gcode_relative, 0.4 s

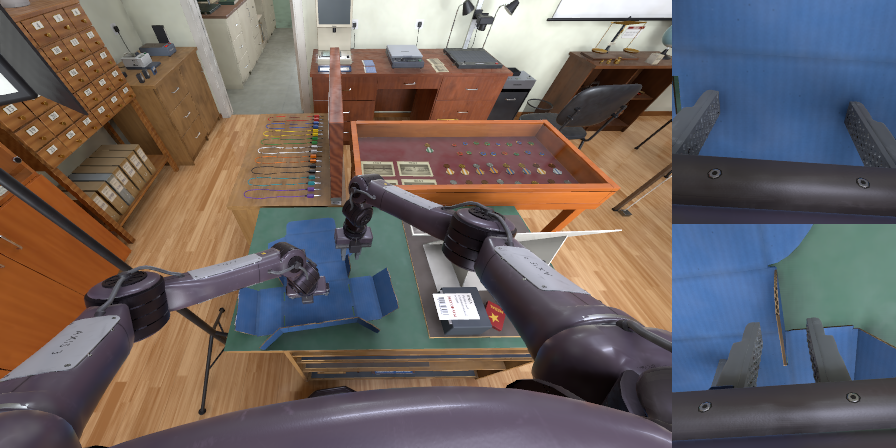R 555 -110 83, -5 6 -100, -2 -100 -6, 35. L 469 36 17, 22 0 -98, -1 -100 0, 99. Base. Camera 130 -10 786, 63 -8 -78, -12 -99 0

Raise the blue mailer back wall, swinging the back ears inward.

T1 G91 G1 X6.3 Y3.9 Z-33.9 A0.4 B-0.3 C1.4 S22.6
T2 G91 G1 X0.0 Y0.0 Z0.0 A0.0 B0.0 C0.0 S99.7
